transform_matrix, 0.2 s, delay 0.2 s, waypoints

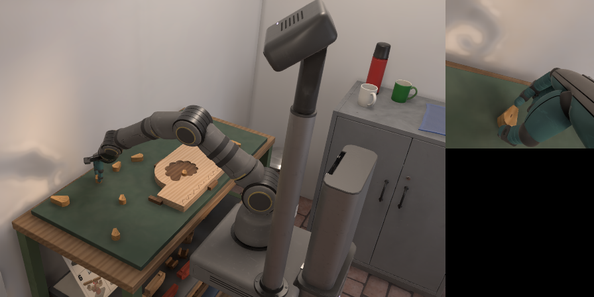R 642 37 44, 8 12 -99, 83 -56 0, 20, tips 13 16 104, 13 62 106, 5 37 62. Base. Camera -278 924 948, 38 -76 -53, -87 -49 7
matrix: 0.557 0.827 0.079 0.642 0.819 -0.563 0.116 0.037 0.141 0.000 -0.990 0.044; gripper: 0.020; thumb: 0.013 0.016 0.104; index: 0.013 0.062 0.106; middle: 0.005 0.037 0.062
base: 0.000 0.000 0.000

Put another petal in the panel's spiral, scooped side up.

matrix: 0.559 0.826 0.076 0.642 0.818 -0.564 0.114 0.037 0.137 -0.001 -0.991 0.040; gripper: 0.011; thumb: 0.013 0.022 0.104; index: 0.013 0.053 0.106
base: 0.000 0.000 0.001
